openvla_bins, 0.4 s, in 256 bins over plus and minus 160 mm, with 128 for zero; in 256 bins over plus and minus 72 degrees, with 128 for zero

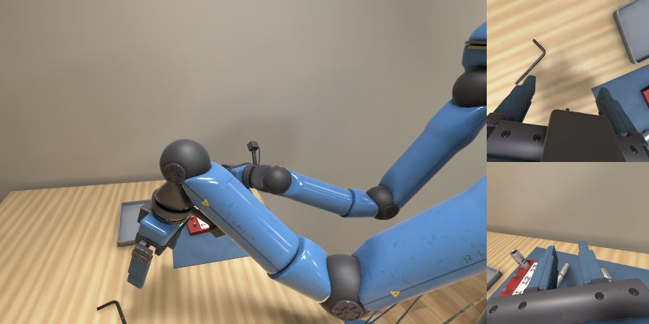R -75 26 859, -74 -11 67, 67 -19 71, 33. L -169 184 502, -36 81 45, 30 -36 88, 94. Camera 470, 8 -90 -42

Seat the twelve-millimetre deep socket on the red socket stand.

142 133 140 112 143 108 89 128 128 128 128 128 128 255
